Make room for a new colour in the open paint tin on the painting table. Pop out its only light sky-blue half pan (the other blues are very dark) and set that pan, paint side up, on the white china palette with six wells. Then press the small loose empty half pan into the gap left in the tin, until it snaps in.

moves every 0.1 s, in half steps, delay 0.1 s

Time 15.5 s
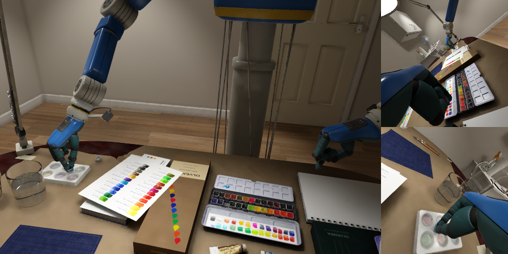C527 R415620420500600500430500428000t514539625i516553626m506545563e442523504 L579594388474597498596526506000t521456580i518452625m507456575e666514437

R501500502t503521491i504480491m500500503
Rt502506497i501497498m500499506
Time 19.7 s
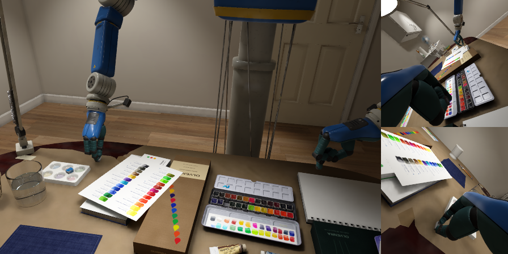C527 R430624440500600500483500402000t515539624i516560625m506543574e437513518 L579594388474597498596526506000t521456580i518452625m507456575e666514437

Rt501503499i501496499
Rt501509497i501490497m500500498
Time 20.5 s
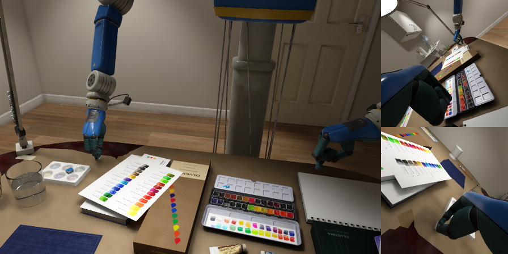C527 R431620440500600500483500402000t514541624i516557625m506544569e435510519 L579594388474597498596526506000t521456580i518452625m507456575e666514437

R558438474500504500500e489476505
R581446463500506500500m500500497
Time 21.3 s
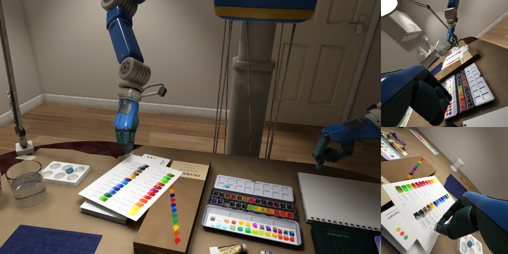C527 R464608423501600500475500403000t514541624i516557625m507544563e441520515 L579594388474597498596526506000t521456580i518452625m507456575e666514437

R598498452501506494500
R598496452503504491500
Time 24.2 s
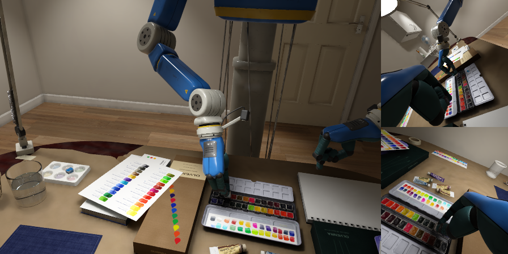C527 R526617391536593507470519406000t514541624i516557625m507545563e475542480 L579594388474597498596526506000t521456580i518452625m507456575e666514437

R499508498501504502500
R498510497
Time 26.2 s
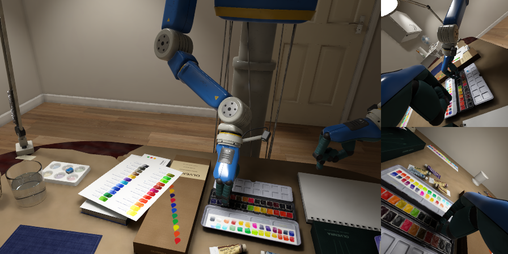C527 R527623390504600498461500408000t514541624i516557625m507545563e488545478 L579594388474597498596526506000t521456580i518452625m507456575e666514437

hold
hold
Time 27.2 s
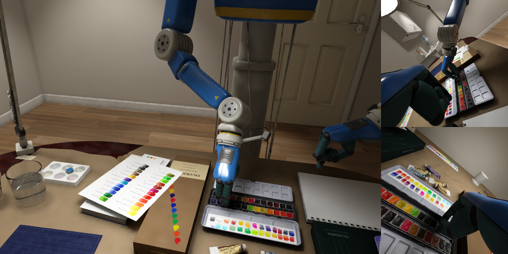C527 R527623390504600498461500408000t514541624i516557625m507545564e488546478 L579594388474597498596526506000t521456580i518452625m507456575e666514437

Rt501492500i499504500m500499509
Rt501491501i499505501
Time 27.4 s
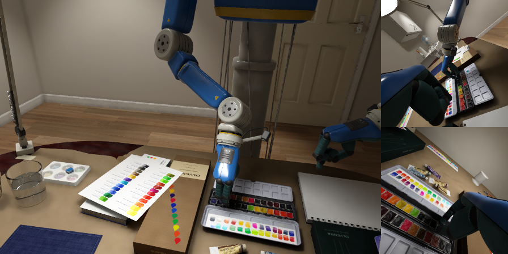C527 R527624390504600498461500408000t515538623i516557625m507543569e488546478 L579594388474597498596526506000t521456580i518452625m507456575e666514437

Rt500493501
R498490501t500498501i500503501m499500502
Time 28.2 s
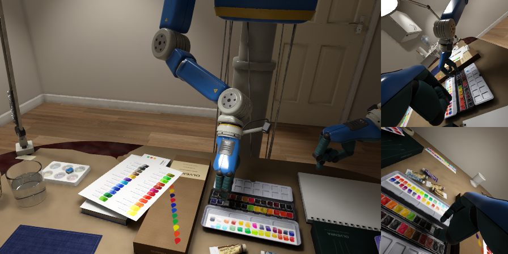C527 R525614392504600498461500408019t515523625i515571626m506543575e482546483 L580594387474597498596526506000t521456580i518452625m507456575e666514437

R451436546i500503499e441490541
R447440549
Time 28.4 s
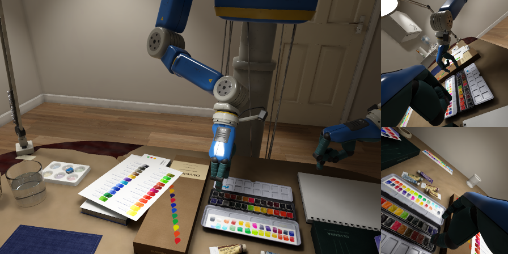C527 R521608395505600498461500408029t515517625i515578626m506543575e477545487 L580594388474597498596526506000t521456580i518452625m507456575e666514437

R447444549
R455452544
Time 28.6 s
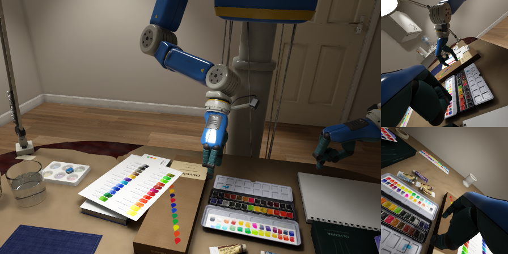C527 R516602400505600498461500408029t515516625i515577625m506543575e471543492 L579594388474597498596526506000t521456580i518452625m507456575e666514437

R462460536
R472468529
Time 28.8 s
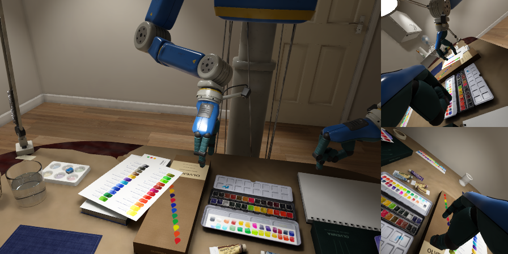C527 R512597404505600498461500408029t515516625i515577625m506543575e467542496 L579594388474597498596526506000t521456580i518452625m507456575e666514437

R478474520
R486484512
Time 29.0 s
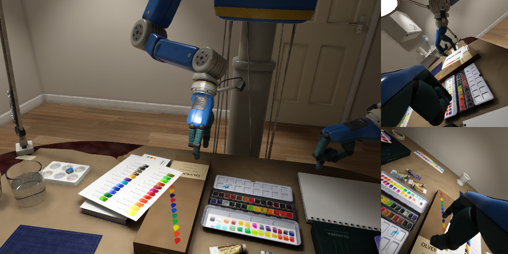C527 R509595407505600498461500408029t515516625i515577625m506543575e465541499 L579594388474597498596526506000t521456580i518452625m507456575e666514437

hold
hold
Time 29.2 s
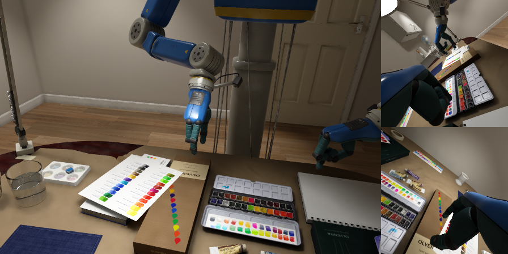C527 R508593408505600498461500408029t515516625i515577625m506543575e464541499 L579594388474597498596526506000t521456580i518452625m507456575e666514437

hold
hold
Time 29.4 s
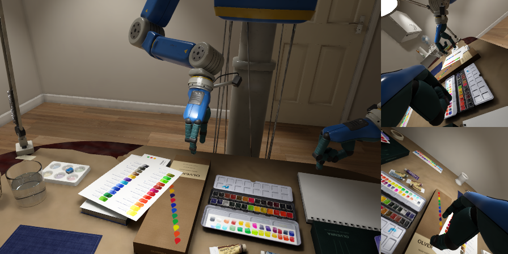C527 R508593408505600498461500408029t515516625i515577625m506543575e464541499 L579594388474597498596526506000t521456580i518452625m507456575e666514437

hold
hold
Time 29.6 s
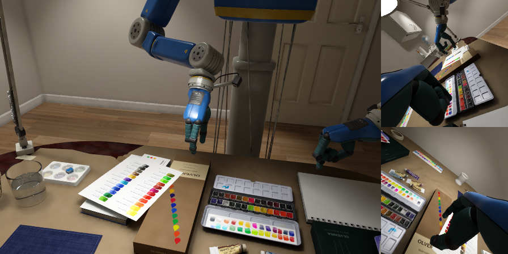C527 R508593408505600498461500408029t515516625i515577625m506543575e464541499 L579594388474597498596526506000t521456580i518452625m507456575e666514437

hold
hold
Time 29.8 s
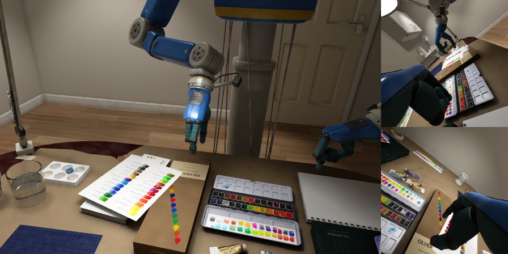C527 R508593408505600498461500408029t515516625i515577625m506543575e464541499 L579594388474597498596526506000t521456580i518452625m507456575e666514437

hold
hold
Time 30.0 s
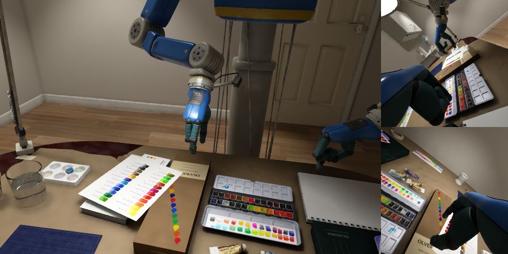C527 R508593408505600498461500408029t515516625i515577625m506543575e464541499 L579594388474597498596526506000t521456580i518452625m507456575e666514437

done
